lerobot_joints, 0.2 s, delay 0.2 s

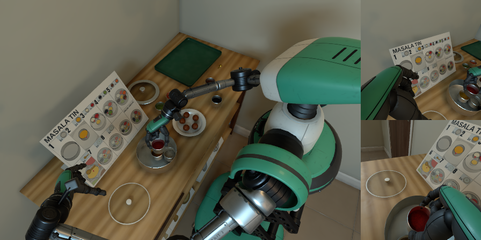R joints 56 16 -64 93 58 -59 31, 445 145 117, -28 32 -90, 76 65 0, 33, tips 15 13 124, 16 78 126, 6 45 63, -10 42 56, -22 42 51. L joints 41 62 -1 74 101 -95 -6, 480 426 299, -18 -59 -79, -95 30 0, 72, tips 15 12 123, 15 -106 124, 6 -44 75, -10 -40 66, -21 -39 60. Torso joints 299. Base. Camera 103 533 999, 30 -50 -81, -86 -51 0
{"right_j1.pos": 55.8, "right_j2.pos": 16.3, "right_j3.pos": -64.0, "right_j4.pos": 93.2, "right_j5.pos": 58.1, "right_j6.pos": -59.4, "right_j7.pos": 31.4, "right_grip.pos": 34, "right_thumb_x.pos": 15.1, "right_thumb_y.pos": 13.4, "right_thumb_z.pos": 124.3, "right_index_x.pos": 15.6, "right_index_y.pos": 77.5, "right_index_z.pos": 125.6, "right_middle_x.pos": 6.1, "right_middle_y.pos": 44.7, "right_middle_z.pos": 62.6, "right_ring_x.pos": -10.0, "right_ring_y.pos": 42.1, "right_ring_z.pos": 56.0, "right_little_x.pos": -21.9, "right_little_y.pos": 41.7, "right_little_z.pos": 50.8, "left_j1.pos": 41.2, "left_j2.pos": 61.6, "left_j3.pos": -0.7, "left_j4.pos": 73.8, "left_j5.pos": 101.1, "left_j6.pos": -94.8, "left_j7.pos": -5.5, "left_grip.pos": 75, "left_thumb_x.pos": 15.1, "left_thumb_y.pos": 12.3, "left_thumb_z.pos": 123.0, "left_index_x.pos": 15.4, "left_index_y.pos": -105.5, "left_index_z.pos": 123.8, "left_middle_x.pos": 6.0, "left_middle_y.pos": -43.7, "left_middle_z.pos": 74.6, "left_ring_x.pos": -10.1, "left_ring_y.pos": -40.2, "left_ring_z.pos": 66.3, "left_little_x.pos": -21.4, "left_little_y.pos": -38.7, "left_little_z.pos": 59.9, "t1.pos": 298.9, "forward.pos": 0.0, "left.pos": 0.0, "turn_left.pos": 0.0}

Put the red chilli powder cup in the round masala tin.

{"right_j1.pos": 55.7, "right_j2.pos": 14.9, "right_j3.pos": -64.5, "right_j4.pos": 92.6, "right_j5.pos": 56.1, "right_j6.pos": -58.9, "right_j7.pos": 33.0, "right_grip.pos": 18, "right_thumb_x.pos": 16.0, "right_thumb_y.pos": 28.8, "right_thumb_z.pos": 122.7, "right_index_x.pos": 16.9, "right_index_y.pos": 61.9, "right_index_z.pos": 123.2, "right_middle_x.pos": 6.0, "right_middle_y.pos": 44.7, "right_middle_z.pos": 62.5, "right_ring_x.pos": -10.4, "right_ring_y.pos": 41.6, "right_ring_z.pos": 56.7, "right_little_x.pos": -21.5, "right_little_y.pos": 41.7, "right_little_z.pos": 50.6, "left_j1.pos": 41.2, "left_j2.pos": 61.6, "left_j3.pos": -0.6, "left_j4.pos": 73.7, "left_j5.pos": 101.2, "left_j6.pos": -94.8, "left_j7.pos": -5.6, "left_grip.pos": 74, "left_thumb_x.pos": 15.0, "left_thumb_y.pos": 12.0, "left_thumb_z.pos": 123.1, "left_index_x.pos": 15.7, "left_index_y.pos": -105.6, "left_index_z.pos": 124.2, "left_middle_x.pos": 5.9, "left_middle_y.pos": -42.8, "left_middle_z.pos": 75.1, "left_ring_x.pos": -10.2, "left_ring_y.pos": -40.2, "left_ring_z.pos": 66.5, "left_little_x.pos": -20.6, "left_little_y.pos": -38.6, "left_little_z.pos": 60.0, "t1.pos": 299.0, "forward.pos": 0.0, "left.pos": 0.0, "turn_left.pos": 0.0}
